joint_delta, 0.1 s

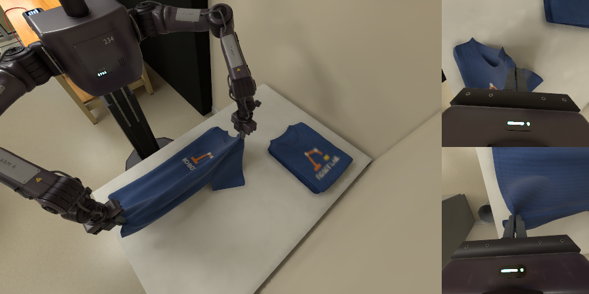R joints 99 47 -120 80 -62 16 124, 556 -297 154, 3 14 -99, 0 99 14, 3. L joints 98 42 -120 74 -66 11 34, 574 312 153, 4 0 -100, 100 0 4, 3. Torso joints 811. Base. Camera 933 -138 942, -40 36 -84, 66 75 0

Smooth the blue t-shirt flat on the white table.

R505508501511496497501497 L505508501512496497503498
